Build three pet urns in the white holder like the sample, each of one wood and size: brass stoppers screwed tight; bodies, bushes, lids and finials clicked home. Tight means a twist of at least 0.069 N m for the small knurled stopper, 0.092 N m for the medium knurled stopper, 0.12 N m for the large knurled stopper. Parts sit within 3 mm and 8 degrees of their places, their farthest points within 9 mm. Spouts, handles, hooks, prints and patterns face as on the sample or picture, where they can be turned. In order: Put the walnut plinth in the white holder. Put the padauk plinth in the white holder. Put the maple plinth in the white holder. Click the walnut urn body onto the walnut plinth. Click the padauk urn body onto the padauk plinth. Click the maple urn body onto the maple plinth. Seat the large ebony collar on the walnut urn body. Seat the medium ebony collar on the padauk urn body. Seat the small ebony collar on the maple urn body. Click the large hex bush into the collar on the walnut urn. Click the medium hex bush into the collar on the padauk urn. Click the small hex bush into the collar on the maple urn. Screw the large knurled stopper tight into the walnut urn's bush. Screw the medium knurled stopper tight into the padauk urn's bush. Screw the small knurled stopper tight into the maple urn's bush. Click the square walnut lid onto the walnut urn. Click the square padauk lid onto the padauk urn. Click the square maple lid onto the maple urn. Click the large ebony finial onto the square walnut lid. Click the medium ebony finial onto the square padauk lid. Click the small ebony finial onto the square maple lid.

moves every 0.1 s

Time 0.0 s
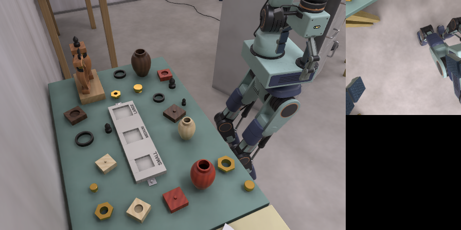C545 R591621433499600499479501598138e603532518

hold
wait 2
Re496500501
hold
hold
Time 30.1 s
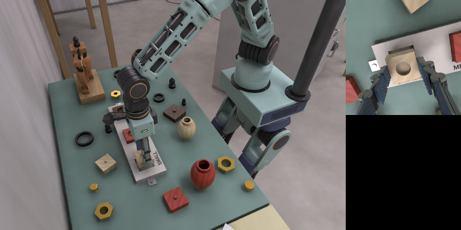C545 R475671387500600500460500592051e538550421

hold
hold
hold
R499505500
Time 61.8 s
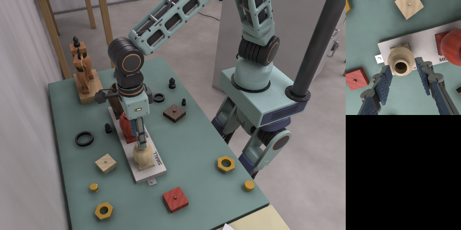C545 R472651388500600500460500592046e541545428

R471495515
R463508519
R458515522
R457516523500500500540
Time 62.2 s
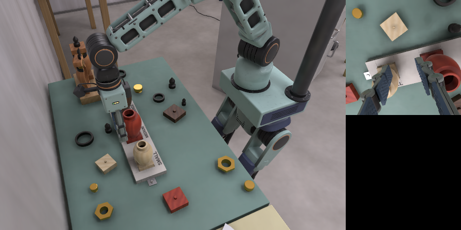C545 R458654395501600500460500592046e532550428

R457516523
R457516522
R457516522
R457516523
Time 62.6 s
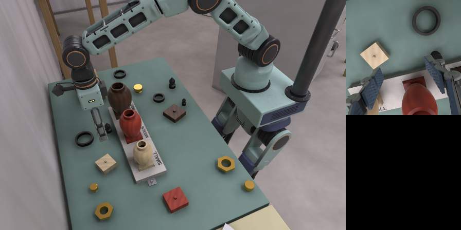C545 R437661406501600500460500592085e517561429

R457516523
R458517522
R465522518
R473525514
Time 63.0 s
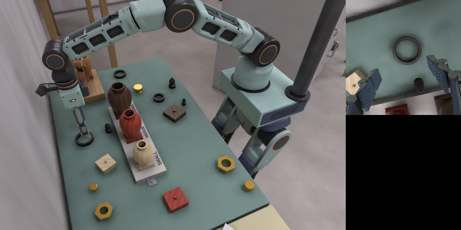C545 R421668414502600500460500592086e503575432

R484523508
R494517502
R499509500
hold
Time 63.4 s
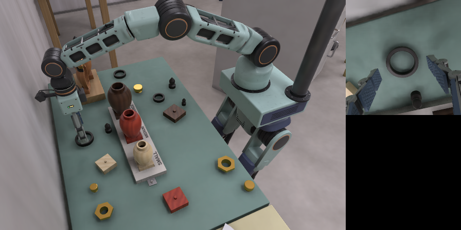C545 R417676416501600500460500592086e499581433

R500500500
hold
R500502500
R500509499499499501500
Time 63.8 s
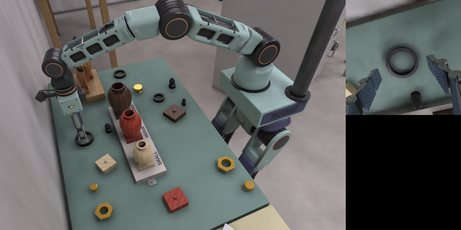C545 R417677416500600500460500592086e499581433

R500517498
R500519499
R499516499
R500509500
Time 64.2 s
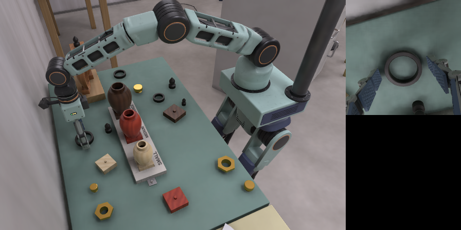C545 R417684415500600500459500591086e498583433

hold
hold
R500500500500500500468
hold
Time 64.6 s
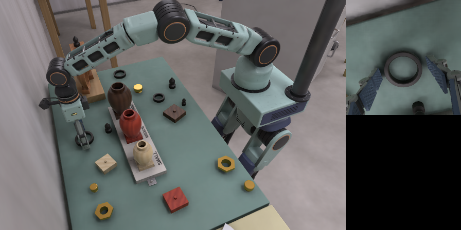C545 R417684416500600500459500591079e498584433

hold
hold
hold
hold
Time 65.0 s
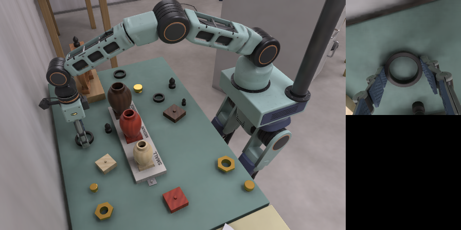C545 R417684416500600500459500591062e498584433

hold
hold
R500490500
R500477500
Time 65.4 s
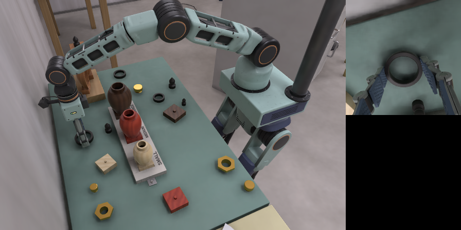C545 R417683416500600500459500591062e498583433

R502462502
R505455505
R509451510e516473503
R515452515
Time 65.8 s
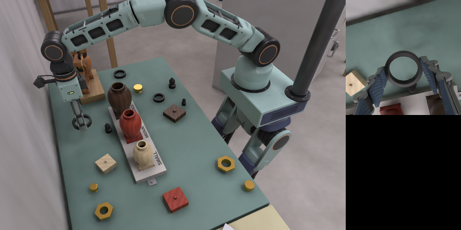C545 R420662419499600499459500591062e503573434

R521456521
R525463526
R529470531
R532475534
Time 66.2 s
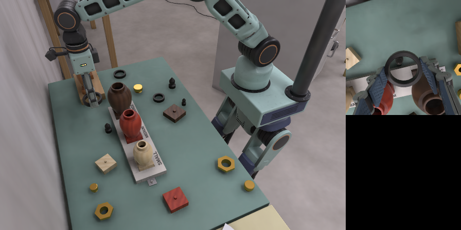C545 R431646431499600499459500591062e515557440

R534480535
R534484535
R531488532
R524492525
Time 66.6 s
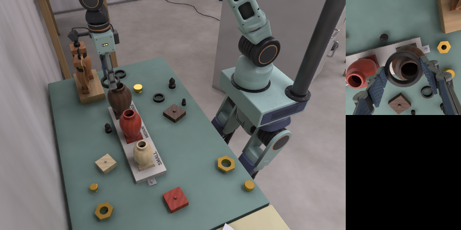C545 R445640445499600499460500591062e528545448

R515501516
R507508508
R502508503
hold
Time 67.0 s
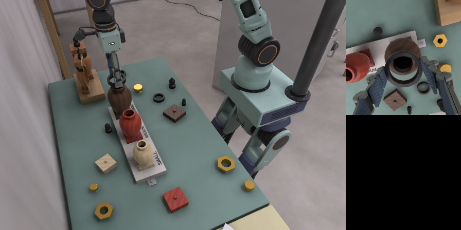C545 R448642449500600500459500591062e531543449

hold
hold
R500508499
R500515499
R500516499
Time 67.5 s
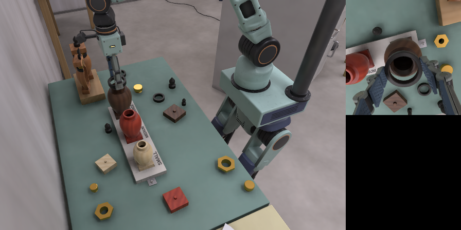C545 R448645448500600500459500591062e530544449

R500512500
R500511500
R500510500
R500506500
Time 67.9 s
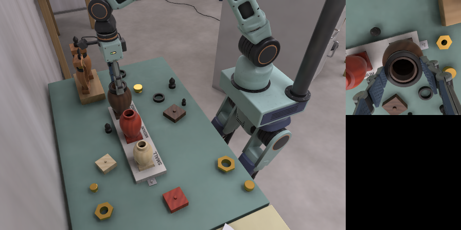C545 R448650448500600500459500591062e529545449

hold
R500501500
hold
R500501500500500500515
hold
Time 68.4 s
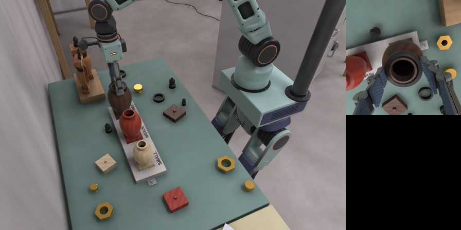C545 R448650448500600500459500591062e528545449

hold
hold
hold
hold
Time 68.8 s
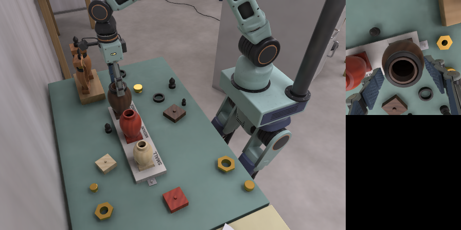C545 R448650448500600500459500591077e528545449

R500490500
R500480502
R498475509
R497476518
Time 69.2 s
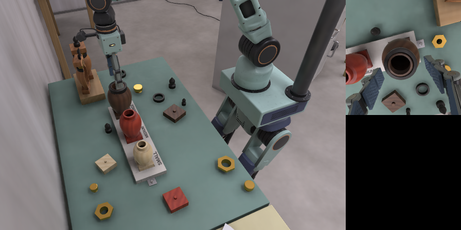C545 R448642451500600500459500591077e530544450

R495487530
R493502540
R491514544
R491518546
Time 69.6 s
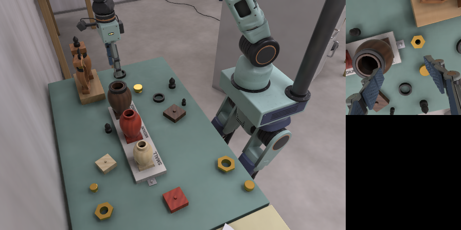C545 R445643466500600500460500591077e527545455

R492519546
R492519547
R492519546
R492518546
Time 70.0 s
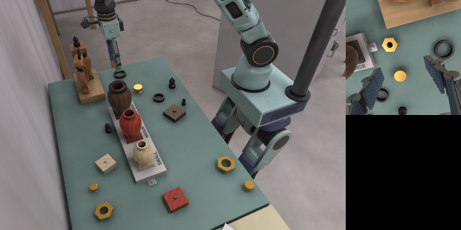C545 R441652488501600499459501591077e519550462

R492518546e482515516
R492520547e481518517
R492523545
R493526541501501501500
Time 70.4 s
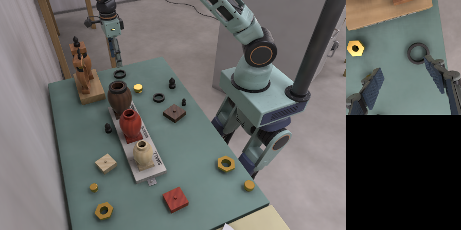C545 R437661508501600500460501591077e510558470

R494531531
R496534520
R498529510
R499519504
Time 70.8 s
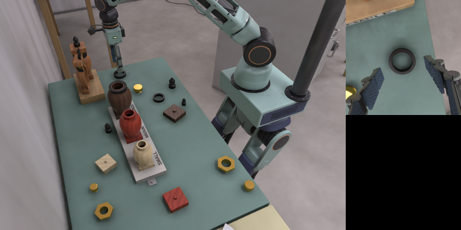C545 R435673516500600500460500592077e504566476

R500509500
hold
hold
hold
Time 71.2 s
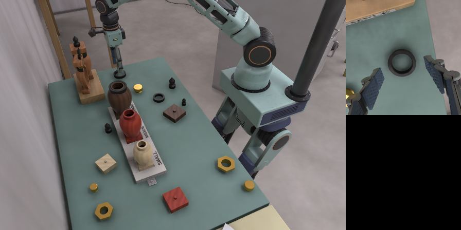C545 R435676516500600500460500592077e504566476

R501509499
R501518498
R500520498
R500516499
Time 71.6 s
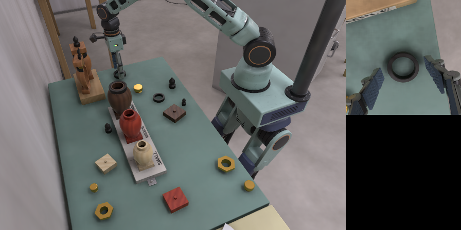C545 R436682515500600500460500592077e502568477

R500509500
hold
R500500500
R500500500500500500469
hold
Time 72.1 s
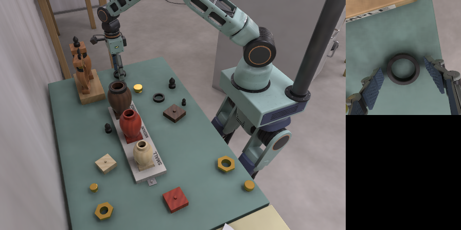C545 R436684515500600500460500592077e501569477

hold
hold
hold
hold
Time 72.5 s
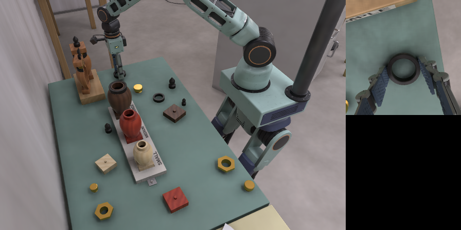C545 R436684515500600500460500592056e501570477

hold
hold
R501490499
R502479498
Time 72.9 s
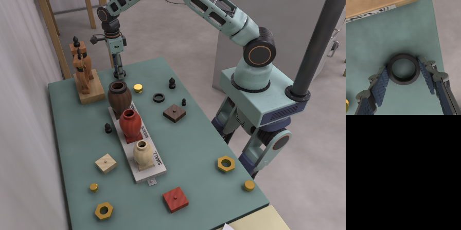C545 R436682515500600500460500592056e502569477

R507467492
R513462484
R521467475
R528476467
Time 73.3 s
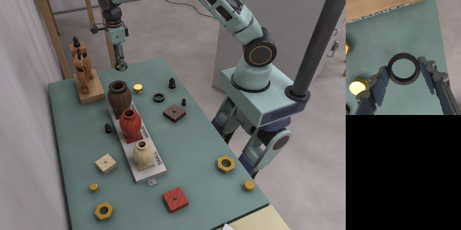C545 R440669510499600501460499592056e511557471

R531483463
R532484461
R531485460
R528486460
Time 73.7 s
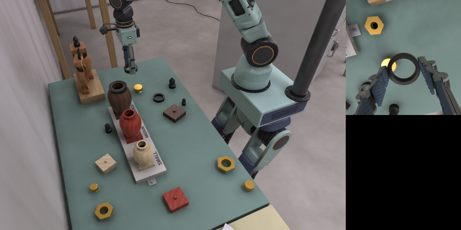C545 R455661492499600501460499592056e526545463

R525486458
R522485456
R517485454
R513485453
